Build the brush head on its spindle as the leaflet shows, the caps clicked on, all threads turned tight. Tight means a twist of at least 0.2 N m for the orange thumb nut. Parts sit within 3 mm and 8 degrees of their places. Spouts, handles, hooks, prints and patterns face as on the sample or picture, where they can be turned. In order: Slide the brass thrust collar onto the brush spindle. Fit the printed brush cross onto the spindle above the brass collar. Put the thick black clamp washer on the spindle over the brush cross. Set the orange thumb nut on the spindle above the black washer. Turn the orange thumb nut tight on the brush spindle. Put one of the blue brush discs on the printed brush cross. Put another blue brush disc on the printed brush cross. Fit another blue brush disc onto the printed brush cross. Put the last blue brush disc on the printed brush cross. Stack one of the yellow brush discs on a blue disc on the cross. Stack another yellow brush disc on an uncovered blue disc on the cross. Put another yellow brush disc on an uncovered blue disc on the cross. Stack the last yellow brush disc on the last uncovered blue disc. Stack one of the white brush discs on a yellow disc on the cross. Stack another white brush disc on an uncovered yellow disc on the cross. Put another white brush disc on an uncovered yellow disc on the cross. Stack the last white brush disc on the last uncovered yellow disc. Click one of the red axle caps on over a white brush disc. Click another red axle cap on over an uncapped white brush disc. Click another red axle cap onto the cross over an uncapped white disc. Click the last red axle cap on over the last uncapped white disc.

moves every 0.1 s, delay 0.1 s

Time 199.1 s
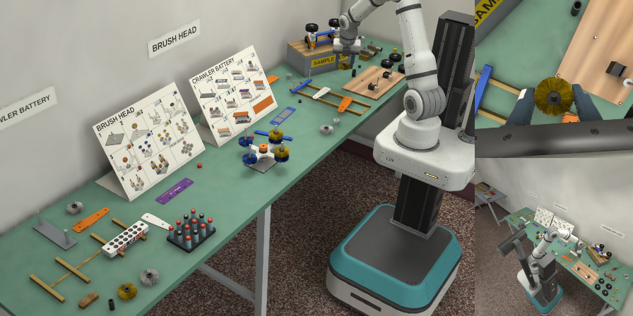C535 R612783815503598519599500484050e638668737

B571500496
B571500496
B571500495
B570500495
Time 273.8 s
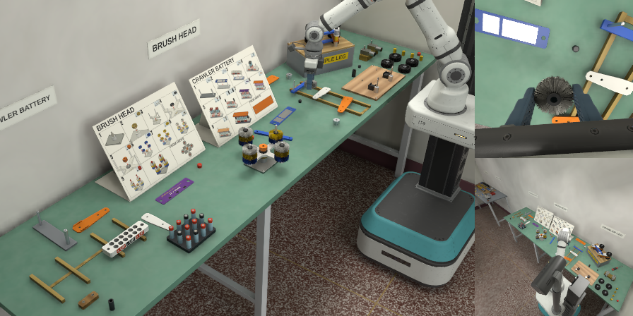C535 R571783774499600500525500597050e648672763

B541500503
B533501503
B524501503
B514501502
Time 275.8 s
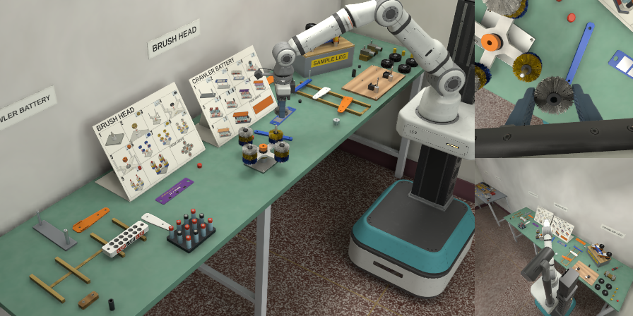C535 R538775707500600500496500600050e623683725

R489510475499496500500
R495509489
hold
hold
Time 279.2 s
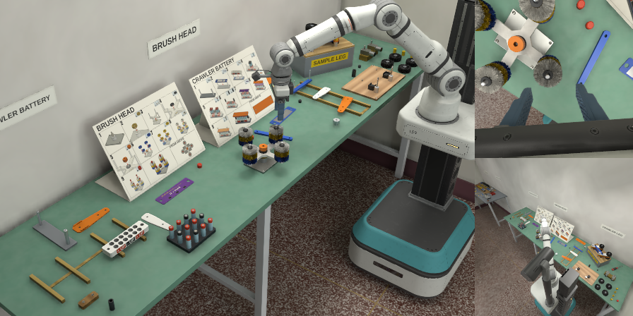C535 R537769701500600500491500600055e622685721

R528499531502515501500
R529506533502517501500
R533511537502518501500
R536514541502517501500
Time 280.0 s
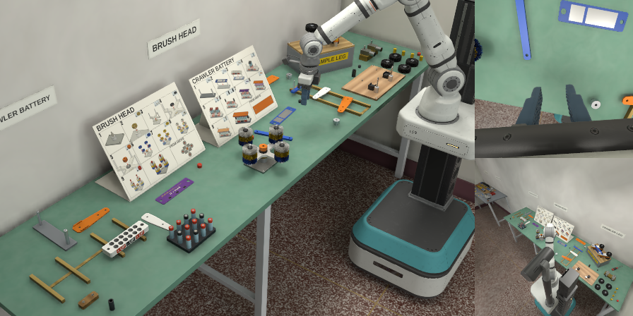C535 R565775731498600505536496593032e642667733

R539515543502517501500
R537514541502516501500
R532512536502514500500
R525509528502511500500
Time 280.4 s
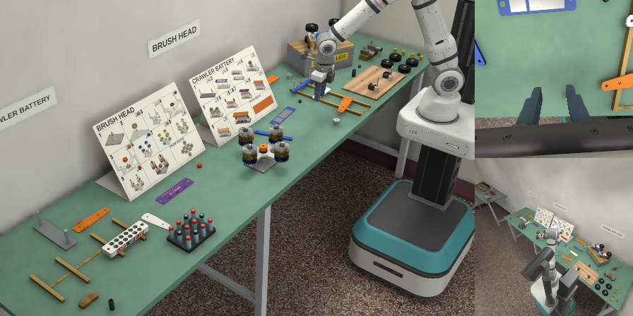C535 R580781748498600507556496583032e650663739

R514505515501506500500
R505502505
hold
hold
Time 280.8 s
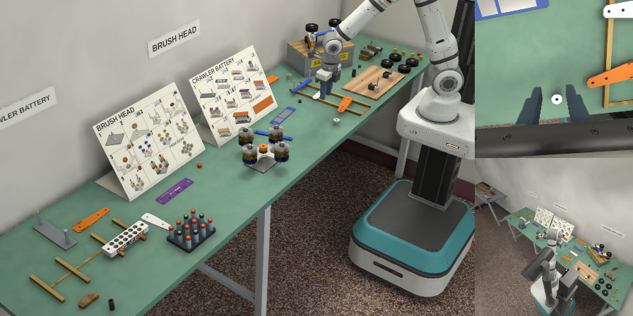C535 R586783754498600508562495578032e653661742

B498500500
B491500500
B481500499
B471500499
B462500498
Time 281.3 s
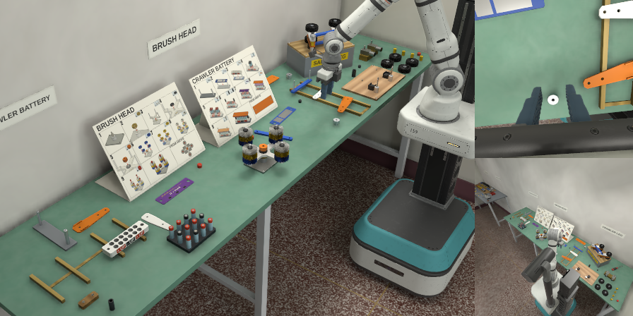C535 R588783756498600508562495578032e655662745

B454500498
B449500497
B445500496
B443501496
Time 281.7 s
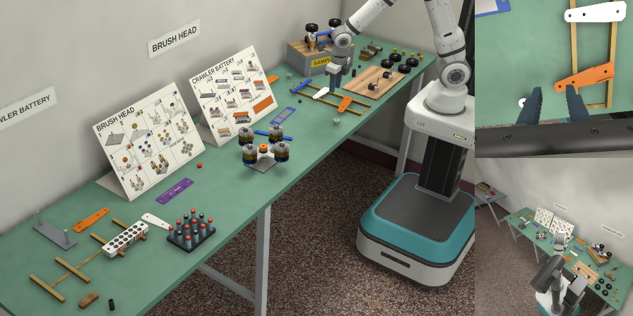C535 R599783771498600508562495578032e666662759

B442501495
B445501496
B449500497
B456501498
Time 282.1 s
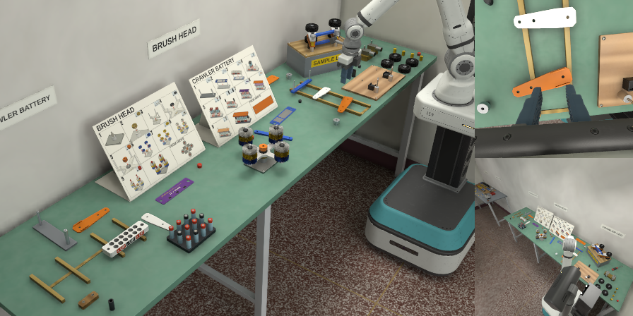C535 R613783790498600508563495578032e681662777

B464501498
B473501499
B483501501
hold
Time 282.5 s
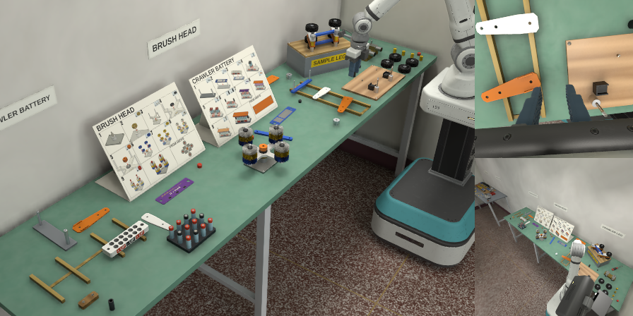C535 R623783803498600508563495577032e690662790

hold
hold
hold
R506487506 B500500500
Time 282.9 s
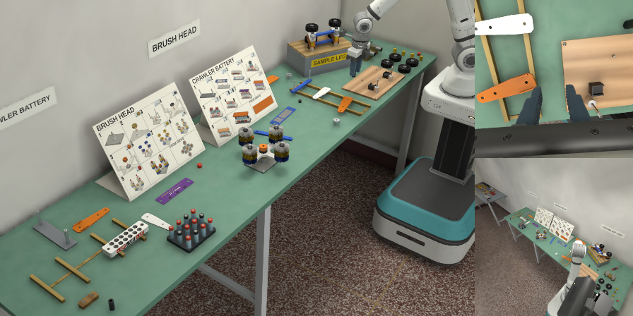C535 R624783804498600508563495577032e691662791

R512476512500501500500
R519478520501507501500
R524489526501513501500
R530495533501516500500
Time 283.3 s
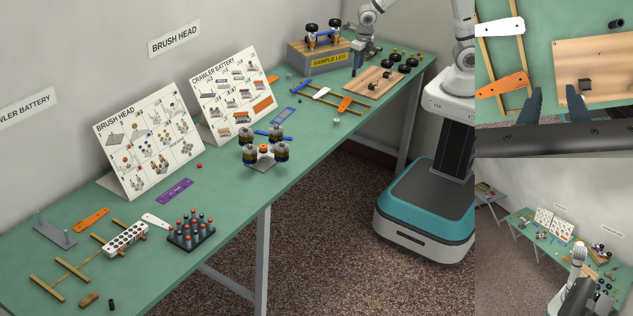C535 R628776808498600508566495575032e698659792

R537495539502517501500
R540494542502517501500
R540494543502517501500
R540494543502516500500
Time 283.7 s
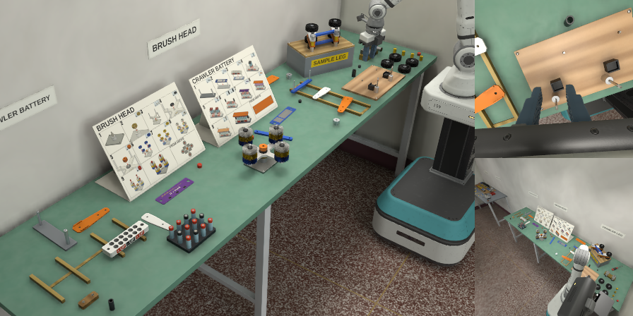C535 R642774823499599511582495557032e709656794

R540495543502516500500
R540495542502517500500
R541495543502517500500
R541494543502517500500
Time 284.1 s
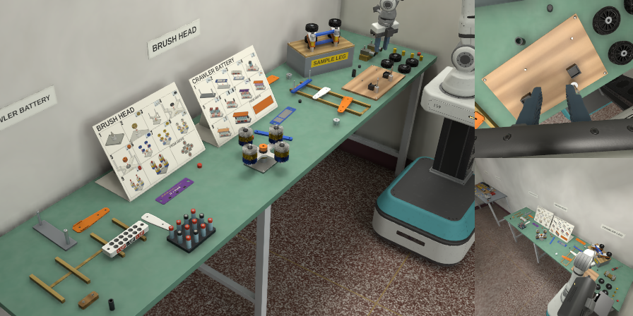C535 R659772840501599512593495537032e717654795

R540494543503517501500
R540494543503517501500
R540494543502517500500
R540494543502517500500
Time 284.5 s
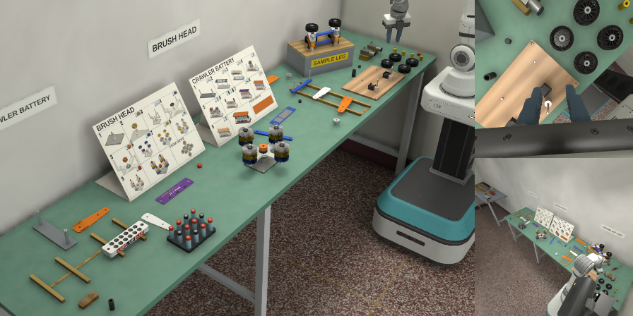C535 R675770857502599515599496513032e722654795

R540494543502517500500
R541495543502516500500
R540495543502516500500
R540495543502517500500
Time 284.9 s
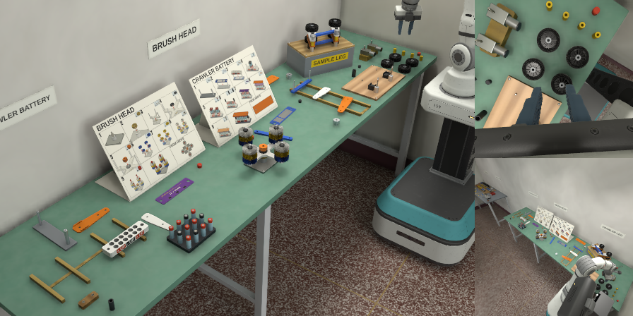C535 R692768874505599515599497489032e723654800

R540494542502517500500
R537495540503517500500
R532496535503518500500
R527499529502518501500
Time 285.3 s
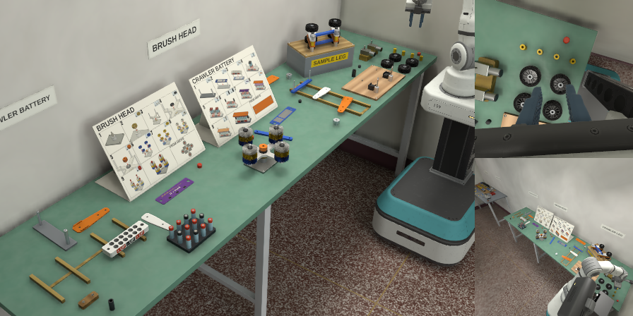C535 R708766890508598516594498466032e725656808

R523504526502516501500
R523516525501510500500
R523529525
R517540519
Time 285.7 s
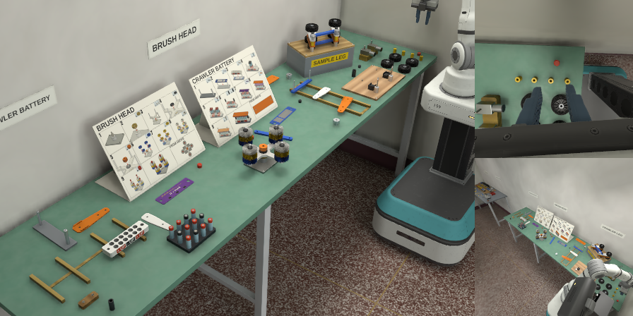C535 R718768901510598516585500447032e726658817

R509546510
R502547502
R501547500
R500541500
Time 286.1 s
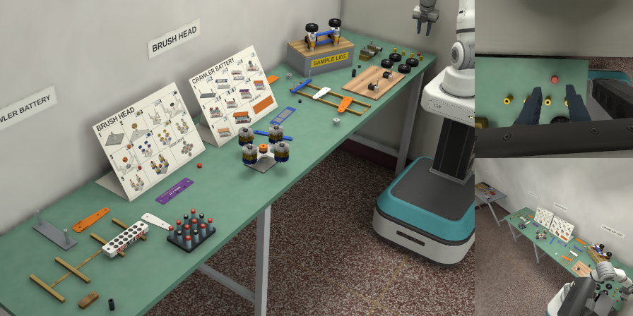C535 R723785906511598516585500447032e725664831

R500533499
R499519499
hold
R500500500
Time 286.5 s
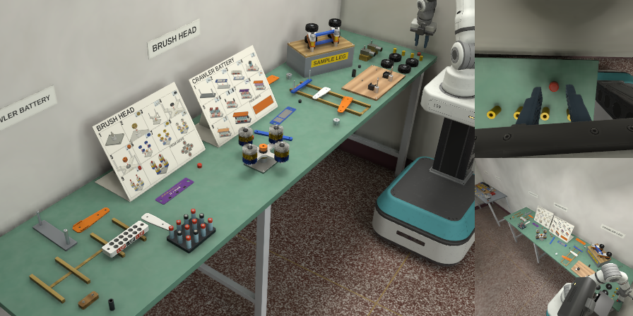C535 R723799906511598516585500447032e724669840

hold
R500502500
R500512500
R500522500
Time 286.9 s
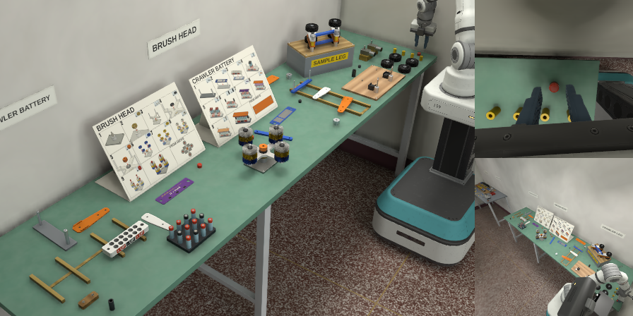C535 R723800906511598516585500447032e724669840

R500525501
R500520500501500500500
R500511500
hold
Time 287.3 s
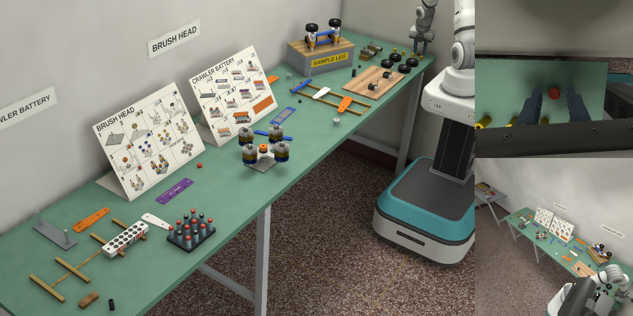C535 R723808906511598517585500447032e723674846

hold
R500499499500500500467
hold
hold
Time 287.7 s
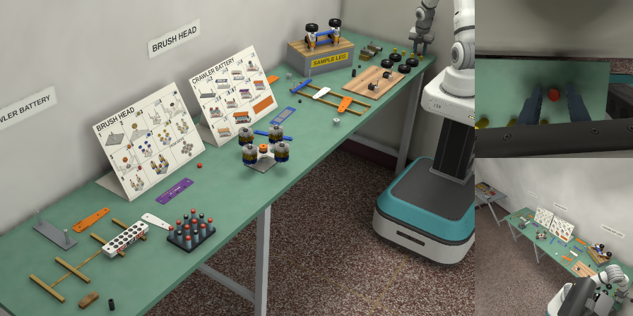C535 R723809906511598517585500447030e723674847

hold
hold
hold
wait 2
R500483500
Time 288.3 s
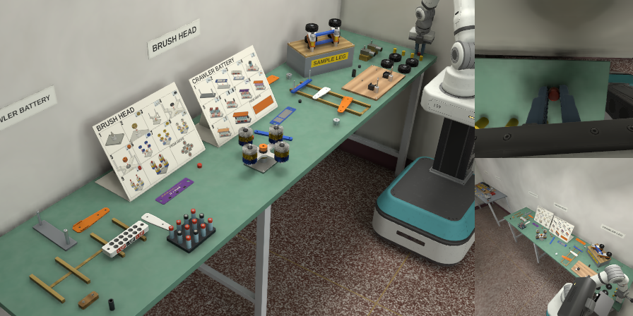C535 R723809906511598517585500447015e723674847

R500465500
R500450500
R498446498
R493445491
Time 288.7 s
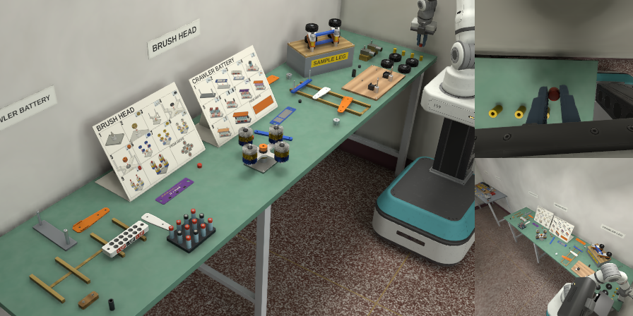C535 R723795906511598517585500447015e724668839

R487450483500499500500
R482466476500493500500
R479482473499486500500
R475495469499482500500
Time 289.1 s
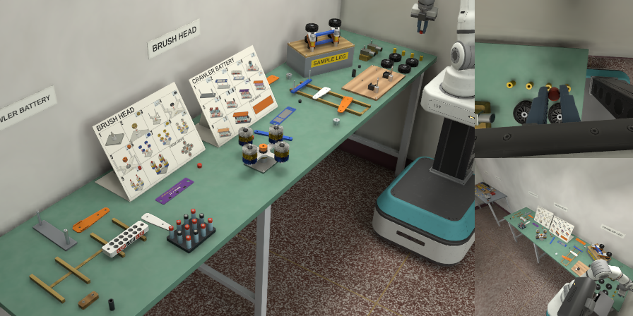C535 R718777899510598518588500452015e725660821

R472502465500481500500
R468506459500480500500
R465507455500480500500
R464507454499480500500
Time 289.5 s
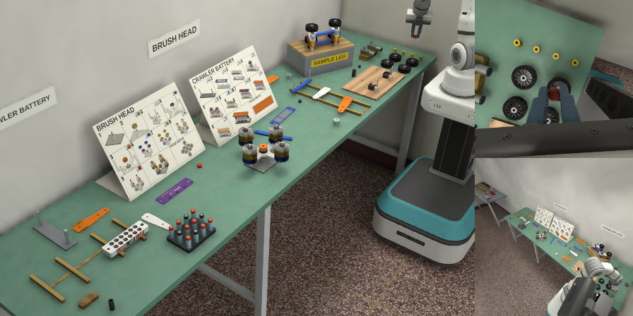C535 R706778884505598520597500478015e723657811

R464508453499480501500
R464508453499480501500
R464508454500480501500
R469506461500483500500
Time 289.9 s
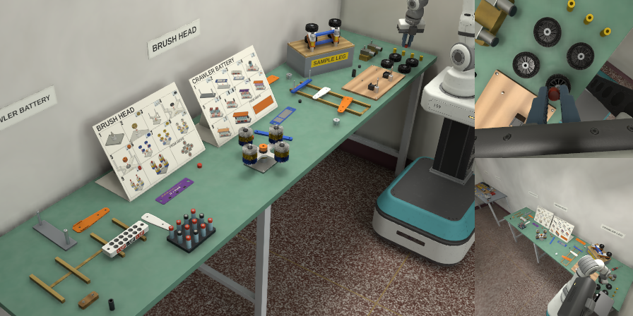C535 R691781865499598520600500506015e722655802

R476505470499487500500
R486503483499493501500
R495501494499497501500
R499500500
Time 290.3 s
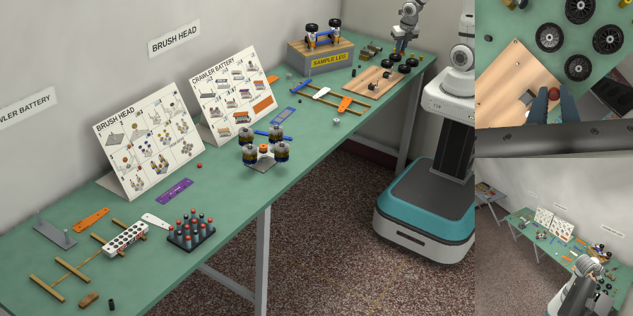C535 R683783855496598520598500521015e722654798

hold
hold
hold
B502500500
B506500500
